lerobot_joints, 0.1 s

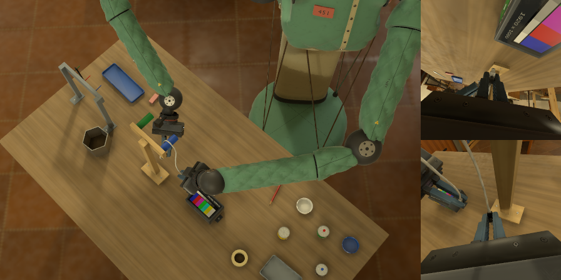R joints 91 97 -136 127 -12 -35 98, 526 -568 89, 78 -6 -62, -8 -100 -1, 10. L joints 63 -10 -90 67 -83 54 -53, 605 -500 82, -33 -59 -73, 87 -49 0, 10. Torso joints 798. Camera 1173 -274 1787, -39 -7 -92, -8 100 -4
{"right_j1.pos": 91.2, "right_j2.pos": 97.5, "right_j3.pos": -136.0, "right_j4.pos": 127.2, "right_j5.pos": -12.1, "right_j6.pos": -35.4, "right_j7.pos": 97.6, "right_grip.pos": 9, "left_j1.pos": 62.9, "left_j2.pos": -10.3, "left_j3.pos": -90.0, "left_j4.pos": 67.0, "left_j5.pos": -83.4, "left_j6.pos": 53.7, "left_j7.pos": -53.3, "left_grip.pos": 9, "t1.pos": 798.0}

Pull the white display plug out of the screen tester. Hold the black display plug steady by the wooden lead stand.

{"right_j1.pos": 91.2, "right_j2.pos": 97.3, "right_j3.pos": -136.1, "right_j4.pos": 127.2, "right_j5.pos": -12.5, "right_j6.pos": -35.8, "right_j7.pos": 97.7, "right_grip.pos": 36, "left_j1.pos": 62.9, "left_j2.pos": -10.4, "left_j3.pos": -90.0, "left_j4.pos": 66.8, "left_j5.pos": -83.4, "left_j6.pos": 53.8, "left_j7.pos": -53.3, "left_grip.pos": 36, "t1.pos": 798.0}
